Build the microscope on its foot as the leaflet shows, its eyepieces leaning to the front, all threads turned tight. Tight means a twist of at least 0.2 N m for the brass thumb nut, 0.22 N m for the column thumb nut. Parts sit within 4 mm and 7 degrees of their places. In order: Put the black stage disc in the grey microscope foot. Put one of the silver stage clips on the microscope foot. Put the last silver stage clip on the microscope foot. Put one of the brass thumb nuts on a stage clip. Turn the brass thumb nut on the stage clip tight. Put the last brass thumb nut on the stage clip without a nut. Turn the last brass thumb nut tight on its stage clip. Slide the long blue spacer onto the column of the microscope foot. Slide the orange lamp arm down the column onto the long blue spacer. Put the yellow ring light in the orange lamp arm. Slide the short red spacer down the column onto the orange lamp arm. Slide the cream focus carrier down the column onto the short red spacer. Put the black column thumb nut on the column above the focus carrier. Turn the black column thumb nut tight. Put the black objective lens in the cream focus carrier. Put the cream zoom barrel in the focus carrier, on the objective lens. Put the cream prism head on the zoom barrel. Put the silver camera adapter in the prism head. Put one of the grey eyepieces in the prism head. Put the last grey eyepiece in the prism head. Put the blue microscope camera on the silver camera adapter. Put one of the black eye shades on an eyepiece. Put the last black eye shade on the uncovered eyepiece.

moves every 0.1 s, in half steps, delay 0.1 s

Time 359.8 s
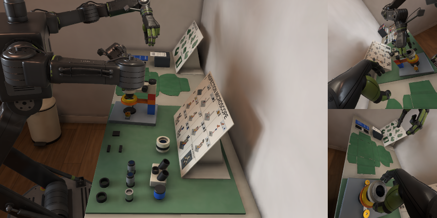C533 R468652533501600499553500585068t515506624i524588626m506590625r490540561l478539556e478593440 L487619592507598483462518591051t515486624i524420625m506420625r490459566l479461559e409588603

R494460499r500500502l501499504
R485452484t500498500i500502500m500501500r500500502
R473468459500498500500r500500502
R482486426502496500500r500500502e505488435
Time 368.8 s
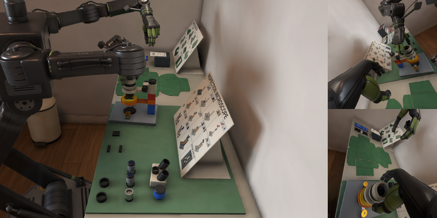C533 R468643533499600499554501584072t515503625i524590625m506590625r490540563l478540556e478581440 L487619592507598483463518591051t515486624i524420625m506420625r490459566l479461559e409588603

R505444477500490498500t500499500r500500502l501500502e499462471
R513452454499476498500r500500502l500500502
R527472418499456496500
R536488391499442494500r500500501l500500502
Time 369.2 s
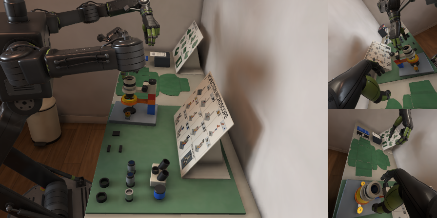C533 R470633527501600499543501590074t515502625i524591625m506591625r490540565l479540558e478575427 L487619593507598483462518591051t515486624i524420625m506420625r490459566l479461559e409588603

R538498381499438494500
R536498387499440494500
R535498393499440494500
R535500395499440494500e469542413
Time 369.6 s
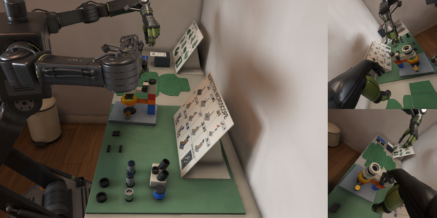C533 R479632500507600501495500600074t515502625i524591625m506591625r490540566l479540560e473580401 L487619592507598483463518591051t515486624i524420625m506420625r490459566l479461559e409588603

R536500389502438492500e465548420
R538500380502436492500
R542498374503434495500
R542500374503432495500
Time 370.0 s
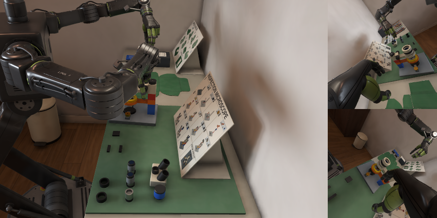C533 R488632475512599508451499587074t515502625i524591625m506591625r490540566l479540560e465588385 L487619592507598483462518591051t515486624i524420625m506420625r490459566l479461559e409588603

R542504374505432495500
R541514376505432495500e491510488
R540532382503436495500e499506498
R536554391503440497500e503510505
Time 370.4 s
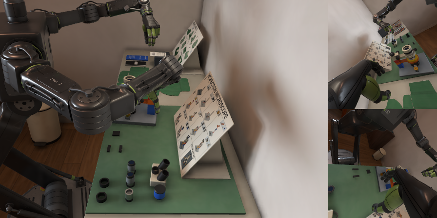C533 R496634453511598517419499559074t515502625i524591625m506591625r490540566l479540560e461591380 L487619592507598483462518591051t515486624i524420625m506420625r490459566l479461559e409588603

R533576401502446499500e507518512
R528592414502454499500e510526517
R524600425502460499500e517530524
R521600435502464500500
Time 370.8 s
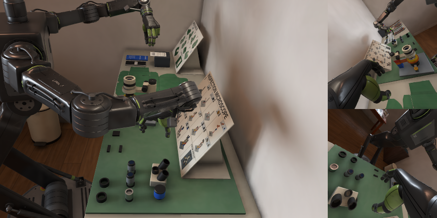C533 R503651433506597524403500526074t515502625i524591625m506591625r490540566l479540560e462595383 L488619592507598483462518591051t515486624i524420625m506420625r490459566l479461559e409588603

R516588450502472500500
R507568471500482498500
R501544488
R499518496
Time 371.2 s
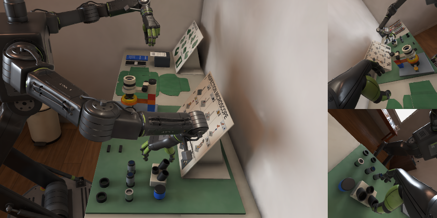C533 R506669424502596526400500508074t515502625i524591625m506591625r490540566l479540560e464601387 L488619592507598483462518591051t515486624i524420625m506420625r490459566l479461559e409588603

hold
hold
R498498501
hold
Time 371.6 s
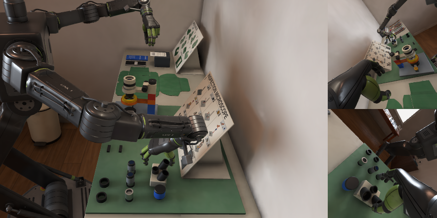C533 R506670424502597526400500508074t515502625i524591625m506591625r490540566l479540560e464602387 L487619592507598483462518591051t515486624i524420625m506420625r490459566l479461559e409588603

hold
R498498501
hold
hold
hold
